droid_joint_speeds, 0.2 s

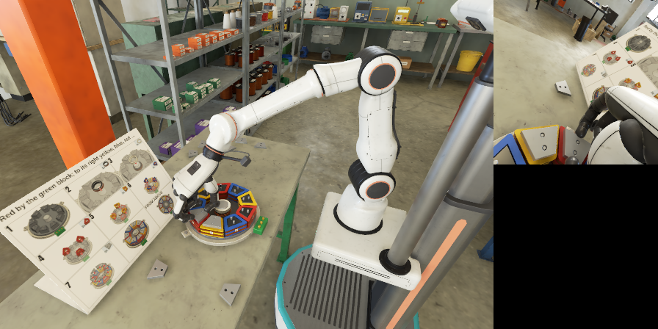R joints -22 8 111 29 44 -74, 530 311 47, -3 3 -100, 51 86 1, 20, tips 24 37 153, 25 92 155, 9 64 89, -14 61 79, -31 59 72. Torso joints 353. Base. Camera 166 790 660, 32 -75 -58, -92 -39 0

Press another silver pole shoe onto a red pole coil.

[0.00, -0.09, -0.08, -0.17, 0.15, 0.13, 0.97, 0.000, 0.000, 0.000, 0.000, 0.000, 0.000, 0.000, 0.000, 0.000, 0.000, 0.000, 0.000, 0.000, 0.000, 0.000, 0.000, 0.000, 0.000, 0.00]
